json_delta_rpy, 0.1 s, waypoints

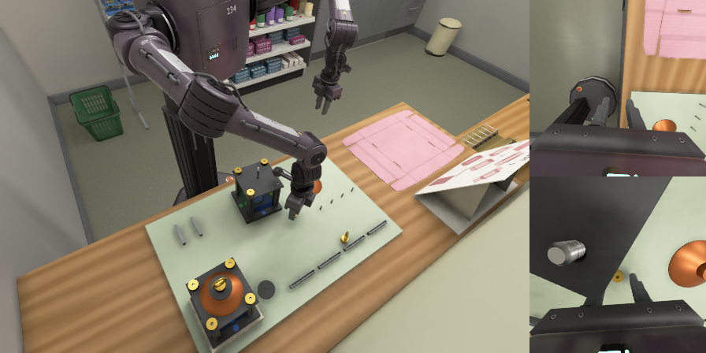R 520 -81 41, 0 0 -100, -18 98 0, 42. L 356 297 161, 0 0 -100, 94 -34 0, 29. Base. Camera 712 -542 818, -36 51 -78, 77 64 6

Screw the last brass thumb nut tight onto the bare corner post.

{"right": {"position": {"x": 0.5, "y": -0.2, "z": -14.7}, "rotation": {"roll": 0.0, "pitch": -0.2, "yaw": -0.4}}, "left": {"position": {"x": 0.0, "y": 0.2, "z": 0.4}, "rotation": {"roll": -0.1, "pitch": 0.0, "yaw": -0.4}}}
